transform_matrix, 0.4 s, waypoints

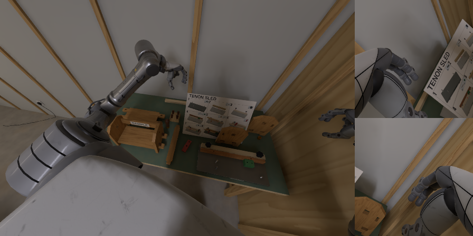R 651 -299 1203, 39 11 -91, 88 24 41, 43, tips 14 21 134, 26 81 135, 7 81 135, -11 43 71. L 581 337 1192, 11 -15 -98, -94 31 -15, 60, tips 12 -13 134, 25 -89 136, 7 -89 136, -11 -43 71. Base. Head 33 51. Camera 119 43 1582, 52 34 -78, 55 -84 0
right matrix: -0.266 0.881 0.391 0.651 0.964 0.243 0.106 -0.299 -0.002 0.405 -0.914 1.203; gripper: 0.043; thumb: 0.014 0.021 0.134; index: 0.026 0.081 0.135; middle: 0.007 0.081 0.135; ring: -0.011 0.043 0.071
left matrix: -0.323 -0.941 0.106 0.581 -0.941 0.306 -0.146 0.337 0.105 -0.147 -0.984 1.192; gripper: 0.060; thumb: 0.012 -0.013 0.134; index: 0.025 -0.089 0.136; middle: 0.007 -0.089 0.136; ring: -0.011 -0.043 0.071
base: 0.000 0.000 0.000
head: 0.577 0.895

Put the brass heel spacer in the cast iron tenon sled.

right matrix: -0.265 0.882 0.391 0.651 0.964 0.243 0.106 -0.299 -0.001 0.405 -0.914 1.202; thumb: 0.014 0.021 0.135; ring: -0.011 0.044 0.071
left matrix: 0.102 -0.939 0.330 0.617 -0.994 -0.085 0.063 0.424 -0.031 -0.334 -0.942 1.111; thumb: 0.013 -0.013 0.134; middle: 0.007 -0.090 0.136
